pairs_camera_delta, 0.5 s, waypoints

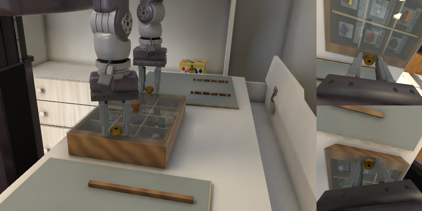R -92 49 637, -2 92 38, -98 5 -17, 35. L -27 -56 906, -3 93 37, -99 -8 12, 35. Base. Camera 361, 2 -93 -37

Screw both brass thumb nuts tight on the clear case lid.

R: position x=+0 y=+0 z=+0 rotation rx=+0.9 ry=-36.1 rz=-14.6 grip=-24 | L: position x=+0 y=+0 z=+0 rotation rx=+1.1 ry=-36.7 rz=-14.8 grip=-23 | base forward=+0 left=+0 turn_left=+0.0
